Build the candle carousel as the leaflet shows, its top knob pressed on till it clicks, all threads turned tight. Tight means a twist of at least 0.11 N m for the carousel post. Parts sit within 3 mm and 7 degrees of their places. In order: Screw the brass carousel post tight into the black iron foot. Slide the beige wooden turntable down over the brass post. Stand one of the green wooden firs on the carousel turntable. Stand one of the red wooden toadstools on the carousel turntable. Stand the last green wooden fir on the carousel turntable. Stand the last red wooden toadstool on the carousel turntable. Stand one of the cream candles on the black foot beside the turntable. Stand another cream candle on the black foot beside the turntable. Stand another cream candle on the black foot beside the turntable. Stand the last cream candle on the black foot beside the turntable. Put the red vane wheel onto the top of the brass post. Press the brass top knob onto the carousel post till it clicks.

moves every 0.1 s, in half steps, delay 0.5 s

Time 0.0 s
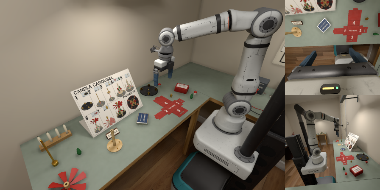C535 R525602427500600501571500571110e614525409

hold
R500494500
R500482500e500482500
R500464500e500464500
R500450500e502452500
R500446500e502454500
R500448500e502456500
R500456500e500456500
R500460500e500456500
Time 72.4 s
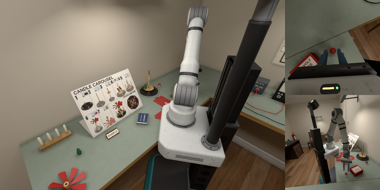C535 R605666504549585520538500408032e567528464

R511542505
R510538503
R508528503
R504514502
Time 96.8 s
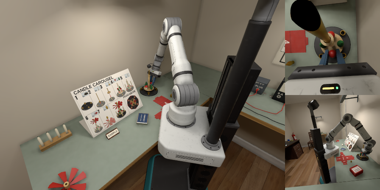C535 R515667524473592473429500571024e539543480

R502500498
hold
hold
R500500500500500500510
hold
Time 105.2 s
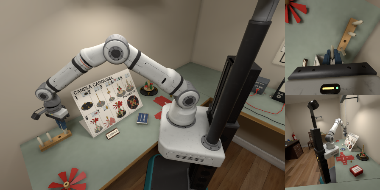C535 R395647388500600500407500538012e475541396

R609494585
R607498588
R607498588
R607498588
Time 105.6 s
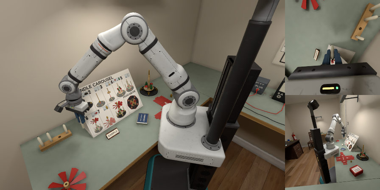C535 R421642396500600500407500538012e493525400

R608498589
R608498589
R606498590
R602502594
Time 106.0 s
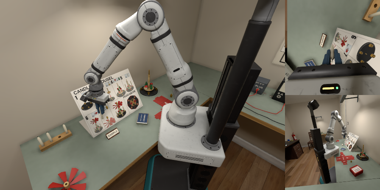C535 R443641413500600499407500538012e508516408

R597506601502502500500
R591510605
R586514610
R578520615
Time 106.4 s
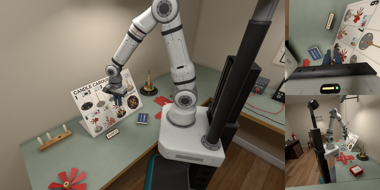C535 R465641430500600499407500538012e522511413

R573524619
R565530624
R559532627
R551536629
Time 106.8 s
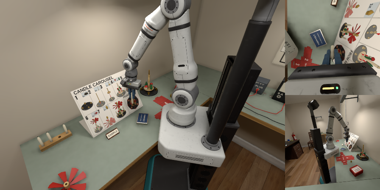C535 R484643450499600499408500539012e530510419

R549536628
R546536620
R541532606
R530524581
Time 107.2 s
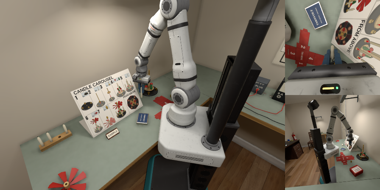C535 R498648474500600499408500539012e529513432

R520516554
R509508527
R503502512
hold
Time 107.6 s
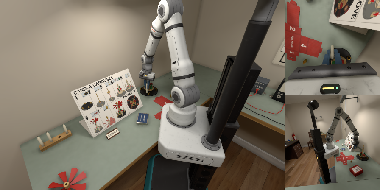C535 R507655497500600499408500539012e529520450

hold
R498510502
R498518504
R498522504
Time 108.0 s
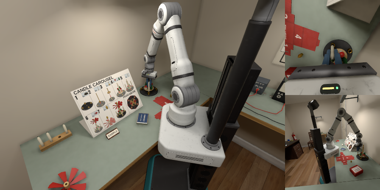C535 R510657504500600500408500539012e529523455

R500520502
R500518498
R500518498
R500518500
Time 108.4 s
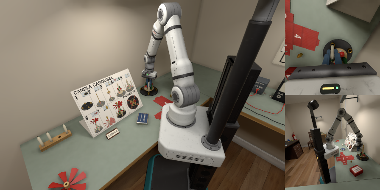C535 R510659505500600500408500539012e529524456

R500516500
hold
hold
R500500500
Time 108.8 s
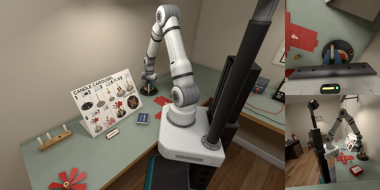C535 R510663505500600500408500539012e528526459

hold
R500500500500500500517
hold
hold
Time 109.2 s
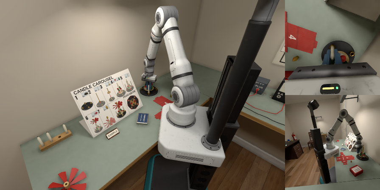C535 R510665505500600500408500539012e527527460

hold
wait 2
R500498502
R503484506
R503466508
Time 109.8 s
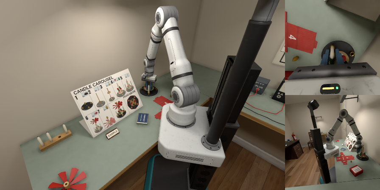C535 R510665505500600500408500539028e527527460

R500448504
R495440494
R480444466498500500500
R463452435
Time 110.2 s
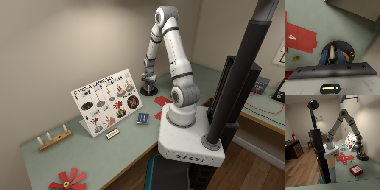C535 R510665505500600500408500539029e527527460

R449454411496498502500
R441448397
R441446391496500502500
R438444390
